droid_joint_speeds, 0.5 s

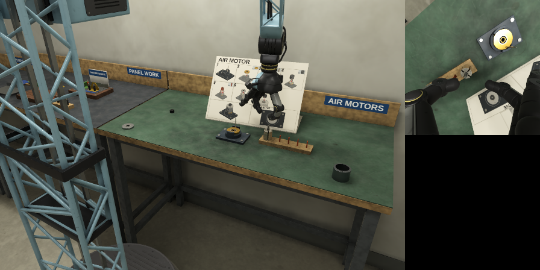R joints 58 76 27 94 -68 29 -44, 572 -387 117, 0 1 -100, 53 85 0, 52, tips 0 -39 160, 30 122 160, 0 36 163, -30 122 159. Torso joints 917. Camera -506 -778 625, 75 47 -47, 53 -85 -2

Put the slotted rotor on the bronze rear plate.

[0.00, 0.05, -0.03, -0.05, -0.06, -0.03, 0.02, 0.66, 0.000, 0.000, 0.000, 0.000, 0.002, -0.002, 0.000, 0.000, 0.000, 0.000, 0.002, -0.002, 0.000]
